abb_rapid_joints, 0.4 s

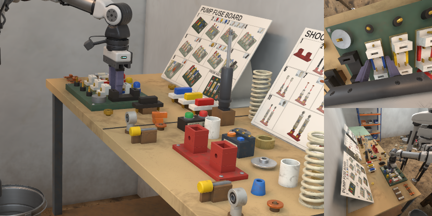R joints -33 105 95 123 80 78 -54, 597 -191 806, 0 0 -100, 57 82 0, 42. Torso joints 527. Base. Camera -728 -1085 1208, 84 46 -28, 50 -87 6
MoveAbsJ [-33.1,105.2,94.8,123.1,79.9,78.0,-53.8], vmax, fine, tool0;
g_MoveTo 42.3;
Set_torso [527.5];
Set_base [0.0,0.0,0.0];

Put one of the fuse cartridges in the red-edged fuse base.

MoveAbsJ [-33.2,105.6,94.0,123.0,78.9,78.5,-53.5], vmax, fine, tool0;
g_MoveTo 45.5;
